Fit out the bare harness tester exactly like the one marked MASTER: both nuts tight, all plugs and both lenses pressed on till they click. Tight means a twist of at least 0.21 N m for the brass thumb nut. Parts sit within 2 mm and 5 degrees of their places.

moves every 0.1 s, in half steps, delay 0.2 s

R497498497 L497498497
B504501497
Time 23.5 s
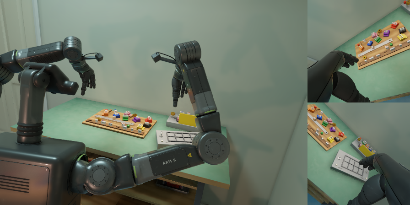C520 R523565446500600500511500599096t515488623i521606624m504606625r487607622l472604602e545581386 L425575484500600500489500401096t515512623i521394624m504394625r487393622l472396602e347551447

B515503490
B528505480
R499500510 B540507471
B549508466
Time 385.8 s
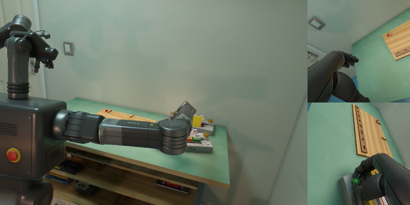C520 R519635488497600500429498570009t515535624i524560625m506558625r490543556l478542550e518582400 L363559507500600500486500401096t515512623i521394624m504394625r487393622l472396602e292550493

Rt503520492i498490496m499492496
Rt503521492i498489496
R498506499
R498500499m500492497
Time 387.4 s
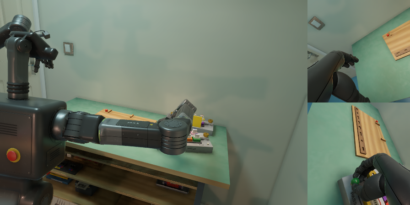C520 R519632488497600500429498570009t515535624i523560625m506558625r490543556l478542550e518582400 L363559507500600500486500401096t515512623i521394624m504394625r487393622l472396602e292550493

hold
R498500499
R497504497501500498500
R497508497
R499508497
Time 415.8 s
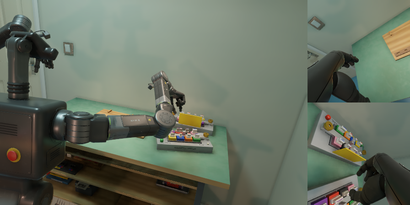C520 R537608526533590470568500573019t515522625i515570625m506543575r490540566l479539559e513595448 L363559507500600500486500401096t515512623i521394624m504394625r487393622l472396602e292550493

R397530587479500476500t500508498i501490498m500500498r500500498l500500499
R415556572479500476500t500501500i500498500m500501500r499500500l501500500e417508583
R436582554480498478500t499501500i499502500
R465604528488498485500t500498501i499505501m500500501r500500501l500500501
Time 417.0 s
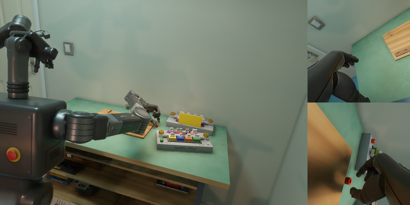C520 R512640549552571453568499574015t515525625i515568626m506543574r490540566l478539560e487607477 L363559507500600500486500401096t515512623i521394624m504394625r487393622l472396602e292549493

hold
hold
R501496498
hold
hold
R499498497
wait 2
R499506497
R499516496
R499522496
R499520496
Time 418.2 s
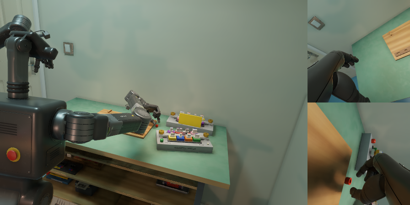C520 R512641549552571453568499574015t515525625i515568626m506543574r490540566l478539560e488607477 L363559507500600500486500401096t515512623i521394624m504394625r487393622l472396602e292549493

R499514497
R499510497t500504500i500497500
Rt500510500i501491500
Rt500505500i500494500
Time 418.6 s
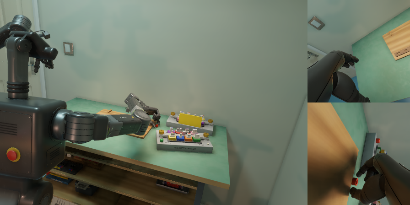C520 R512645549552571453568499574015t515525625i515568626m506543574r490540566l478539560e487610476 L363559507500600500486500401096t515512623i521394624m504394625r487393622l472396602e292549493

Rt500506498i500494498m500500498r500500498l501500499
Rt501508498i501493498m500500497r500500497l501500497
hold
Ri501494499m500500497r500500497
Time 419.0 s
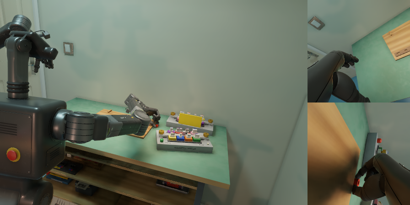C520 R512646549552571453568499574006t515532624i516562625m506543574r490540566l479539560e487610476 L363559507500600500486500401096t515512623i521394624m504394625r487393622l472396602e292549493

Rt500506498m500500497r500500497l500500498
Rm500500497l500500498
Rm500500497r500500497l500500498
Rm500500497r500500497l500501498
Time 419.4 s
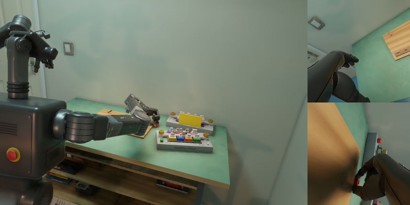C520 R512646549552571453568499574004t515534624i516561625m506544570r490540562l479539557e487610476 L363559507500600500486500401096t515512623i521394624m504394625r487393622l472396602e292549493

hold
R499494497m500500497r500501498l500501498
R499488497
R499482497
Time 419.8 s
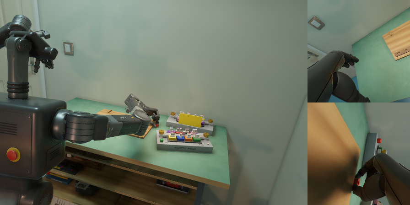C520 R512646549552571453568499574004t515533624i516561625m506544567r490540559l479540554e487610476 L363559507500600500486500401096t515512623i521394624m504394625r487393622l472396602e292549493

R499478497t501506499m500501499r499501499l500501499
R499472497
R498466499e505480504
R498468499
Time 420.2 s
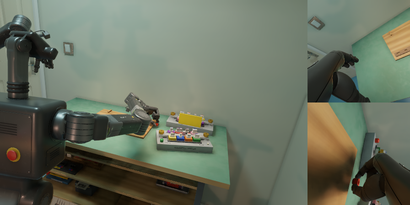C520 R512643549552571453568499574004t515533624i516561625m506544565r490541558l478541552e488609476 L363559507500600500486500401096t515512623i521394624m504394625r487393622l472396602e292549493

hold
hold
hold
R498474495511500512500
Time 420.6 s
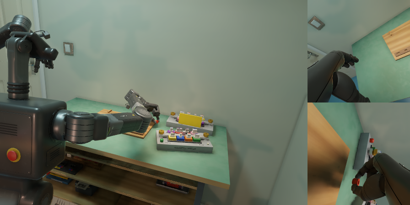C520 R512638549552571453568499574004t515533624i516561625m506545564r490542557l478542552e489606477 L363559507500600500486500401096t515512623i521394624m504394625r487393622l472396602e292550493

R490454492523500525500
R477448486540500544500
R461462478551500559500
R450476474559500568500
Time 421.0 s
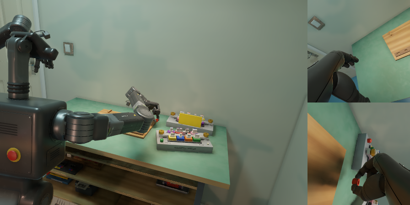C520 R511634549546578458568499574004t515533624i516561625m506545564r490542557l478542552e492605474 L363560508500600500486500401096t515512623i521394624m504394625r487393622l472396602e292549493

R442488471563500569500
R439502470562500571500e554546396
R439512470562500571500
R442524473562500571500
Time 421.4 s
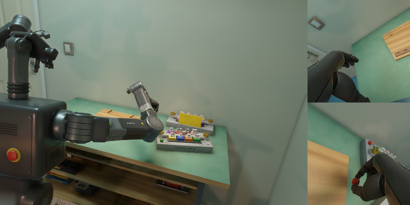C520 R501630546509599493568499574004t515533624i516561625m506545564r490542557l478542552e503610460 L363559507500600500486500401096t515512623i521394624m504394625r487393622l472396602e292550493

R447534475559500568500
R462542480550500558500
R479546488539498546500
R489534494522500527500
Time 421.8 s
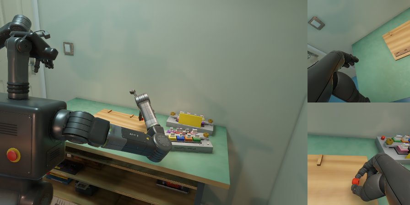C520 R488634542465587534568499573004t515533624i516561625m506545564r490542557l478542552e511619436 L363559507500600500486500401096t515512623i521394624m504394625r487393622l472396602e292550493

R497514497509500512500
hold
hold
hold
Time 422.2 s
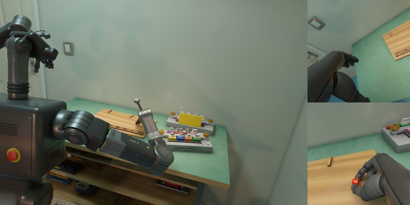C520 R485640541448571548568500574004t515533624i516561625m506545564r490542557l478542552e511624425 L363559507500600500486500401096t515512623i521394624m504394625r487393622l472396602e292550493

R499502497
R500508500
R500510500500502500500
R500510500
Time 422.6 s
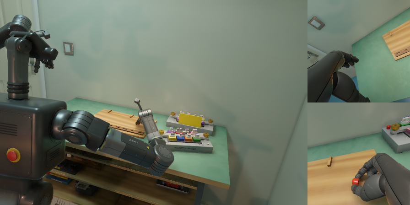C520 R485641541448570548568500574004t515533624i516561625m506545564r490542557l478542552e512623424 L363559507500600500486500401096t515512623i521394624m504394625r487393622l472396602e292550493

R499508497
R498506499t501505499i500496499r500501500
Rt500502500i500498500r500501500
Rt500499500i500501500r500499500
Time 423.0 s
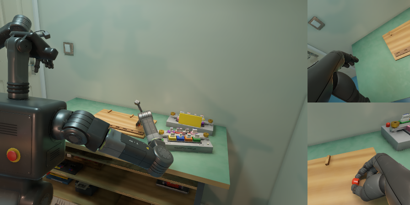C520 R485643541448570548568500573004t515533624i516561625m506545564r490542557l478542552e511624424 L363559507500600500486500401096t515512623i521394624m504394625r487393622l472396602e292550493

Rt499498500i500501500r500499500
Rt499497500i500502500
Rt499497500i500502500
Rt499493500i500506500m500500502r500500501l500499501
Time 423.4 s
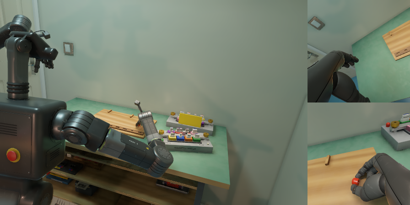C520 R485643542448570548568500573006t516532624i516563626m506545564r490541557l478541552e511625424 L363559507500600500486500401096t515512623i521394624m504394625r487393622l472396602e292550493

Rt499490500i500508500m500498504r500499504l501498503
Rt498489500i499509500m500499504l500499503
Rt498491500m500500502l501498503
Rt498494500i498505499m500500506r500500502l501498503
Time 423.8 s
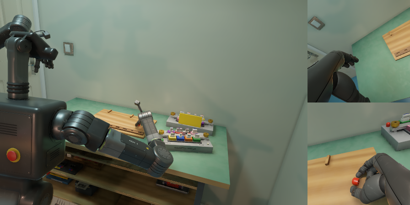C520 R485643542448570548568500573014t516527624i516568625m506544567r490540560l478540554e511625424 L363559507500600500486500401096t515512623i521394624m504394625r487393622l472396602e292550493

Rt499498500i499501500m500500506r500500505l501499505
Rt500505500i500496500r500500504l500500503
Rt500509499i501492499m500500498r500501500l500501499
Rr500500497l501500497
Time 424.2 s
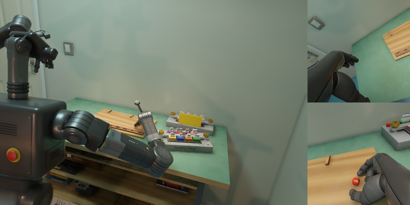C520 R485643542448570548568500573021t515522624i515572625m506543573r490540564l479538558e511625424 L363559507500600500486500401096t515512623i521394624m504394625r487393622l472396602e292550493

Rt500506499r500500497l501501497
R499492497i500497500m500500497r500500497l501501497
R499480497t498494501i499505501m500500502r500500502l500500502
R499466497m500501503r500500504l500500502
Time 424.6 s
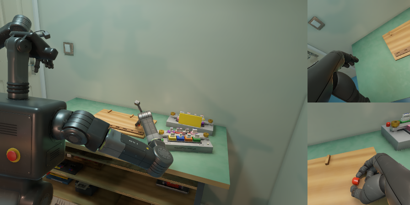C520 R485644542448570548568500573009t516530623i516565624m506543570r490540562l479539556e511625424 L363559507500600500486500401096t515512623i521394624m504394625r487393622l472396602e292550493

R498456499t499494501i499505501
R498462499m500500502l500500502
R498476499m500500502
Rl500500502
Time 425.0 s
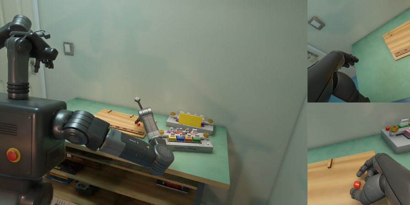C520 R485638542448570548568500573018t515524624i515570625m506544572r490540565l479539558e512623425 L363559507500600500486500401096t515512623i521394624m504394625r487393622l472396602e292550493

hold
Rt500501500
R498494499499500497500t500502500i500498500
R496482501489500488500t501504499i501496499m500500499l500500499
R493470502479500476500t500501500i500498500m500500501l501500500
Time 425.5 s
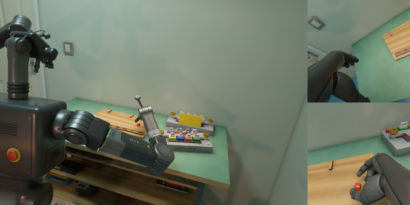C520 R485636542448571548568500573018t515524624i515570625m506544574r490540566l479539560e512622425 L363559507500600500486500401096t515512623i521394624m504394625r487393622l472396602e292550493

R490470505460500456500t500503500i500497500m499500500
R488480509447500441500t500505499i500495499m500500497r500500497l500500498
R485488512439500434500t500499500i500501500m499500500r500500501l499500500
R483494511437498431500m500500501r500500501l500500501
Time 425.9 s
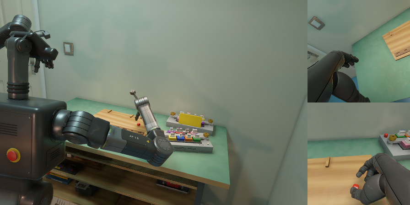C520 R485633542464587533568500573013t515527624i515567625m506543574r490540566l479539560e511620435 L363559507500600500486500401096t515512623i521394624m504394625r487393622l472396602e292550493

R483500511437498431500t500496501l500500501
R483504511439500432500
R484506509447500439500
R487508506455500448500e446458570
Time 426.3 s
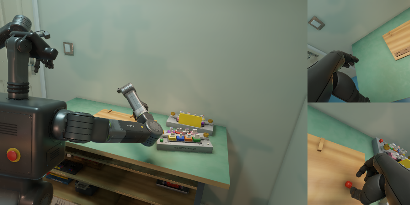C520 R484633543508599492568500573015t515526624i516568625m506543574r490540566l478539560e501614461 L363560508500600500486500401096t515512623i521394624m504394625r487393622l472396602e292549493

R490512505460498456500e459436556
R494518504463500459500e462430548
R495526502467500463500e455444543
R497522501478500473500e463470532
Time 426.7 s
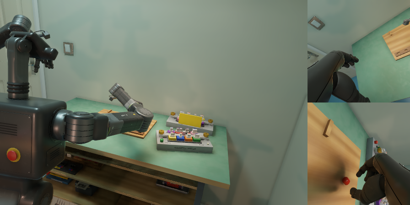C520 R483635543540584463568500574016t515525624i515568625m506544574r490540566l478539559e490604476 L363559507500600500486500401096t515512623i521394624m504394625r487393622l472396602e292549493

R497510501
hold
hold
hold
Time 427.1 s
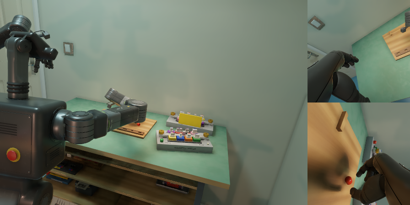C520 R483638544552571452568500573016t515525624i515568625m506544574r490540566l478539559e484597482 L363560508500600500486500401096t515512623i521394624m504394625r487393622l472396602e292549493

R501506498500500500500
R501514498
R501520498
R501520498
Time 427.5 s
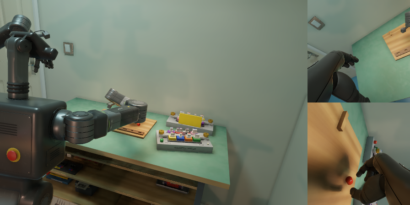C520 R483639544552571452568500573016t515525624i515568625m506544574r490540566l478539559e484597482 L363559507500600500486500401096t515512623i521394624m504394625r487393622l472396602e292549493

R501516498
R501510498t500503500i499498500
R498504499t500505500i499496500
Rt500505500i500496500
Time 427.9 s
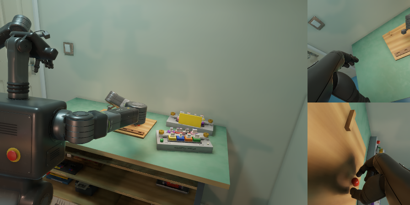C520 R483643544552571452568500573016t515525624i515568625m506544574r490540566l478539559e484599482 L363559507500600500486500401096t515512623i521394624m504394625r487393622l472396602e292549493

Rt500505500i500495500
Rt500504500i501495500
Rt500504500
Rt500504500i501495500
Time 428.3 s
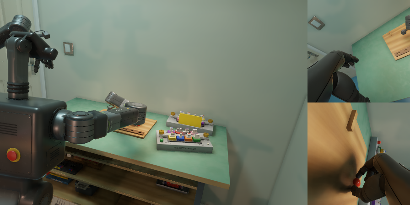C520 R483643544552571452568500573008t515531624i515564625m506543574r490540566l478539559e483600482 L363559507500600500486500401096t515512623i521394624m504394625r487393622l472396602e292549493

Rt500503499i500497499r500500499
R501498498t501506498i501493498m500500497r500500497l501500498
hold
Rt501508498i501492498m500500497r500500497l501501497
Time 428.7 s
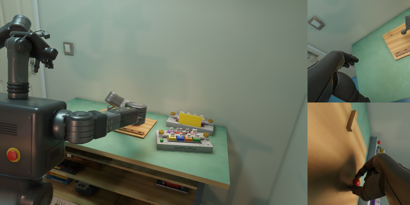C520 R483643544552571452568500574005t515532625i516562626m506543574r490540566l478539559e483600482 L363559507500600500486500401096t515512623i521394624m504394625r487393622l472396602e292549493

Rm500500497r500500497
Rm500500497r500500497l500500498
Rm500500497r500500497l500500498
hold
Rm500500497r500501498l500501498
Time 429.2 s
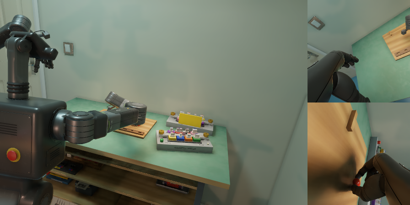C520 R483643544552571452568500574005t515533624i516561625m506544570r490540562l479540556e483600482 L363559507500600500486500401096t515512623i521394624m504394625r487393622l472396602e292549493

R501494498
R501488498
R499482497m500501498r500501498l500501498
R499478497
R499472497
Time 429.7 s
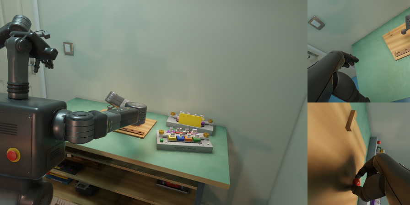C520 R483643544552571452568500574005t515533624i516561626m506544566r490541559l478541553e483599482 L363559508500600500486500401096t515512623i521394624m504394625r487393622l472396602e292549493

R501466498
R501470498e499478502
R501482498
hold
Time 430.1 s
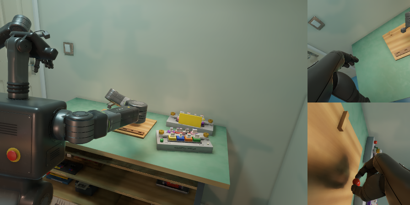C520 R483638544552571452568500574005t515533624i516561626m506545565r490542557l478542552e484597482 L363559507500600500486500401096t515512623i521394624m504394625r487393622l472396602e292549493

hold
hold
R501482498511500512500
R502468494523500525500
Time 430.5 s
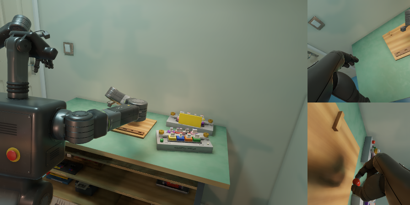C520 R483636544552571452568500574005t515533624i516561626m506545565r490542557l478542552e484595482 L363560507500600500486500401096t515512623i521394624m504394625r487393622l472396602e292549493

R508468490540500544500
R511484487552500557500
R514494486559500566500e592524401
R514500486561500568500e589528387
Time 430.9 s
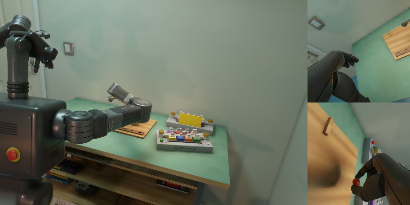C520 R483632544540584464568500574005t515533624i516561626m506545565r490542557l478542552e491595477 L363559508500600500486500401096t515512623i521394624m504394625r487393622l472396602e292549493

R512504485562500571500e583526373
R512512485562500571500
R511518487563500569500
R511524487561500568500
